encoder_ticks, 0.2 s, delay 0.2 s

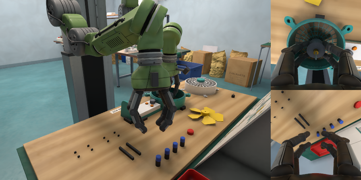R joints -3 13 29 67 130 123 83, 601 -201 111, 17 -12 -98, 56 83 0, 30, tips 18 -23 147, 18 23 147, -18 23 146, -18 -23 147. L joints -18 -25 60 65 136 125 -110, 427 88 53, 0 0 -100, 10 -100 0, 33, tips 19 24 146, 18 -24 146, -18 -23 146, -18 24 146. Torso joints 771. Base. Camera 853 -475 351, -70 61 -37, 67 75 -2
2013,2191,2382,2813,3526,3450,2990,30,18,-23,147,18,23,147,-18,23,146,-18,-23,147,1846,1765,2732,2784,3598,3465,794,33,19,24,146,18,-24,146,-18,-23,146,-18,24,146,771,0,0,2048

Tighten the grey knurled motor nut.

2013,2191,2382,2812,3527,3450,2990,30,18,-23,146,18,23,147,-18,23,147,-18,-23,147,1847,1749,2767,2754,3611,3447,521,17,18,13,142,19,-5,140,-17,-6,140,-17,5,140,771,0,0,2048
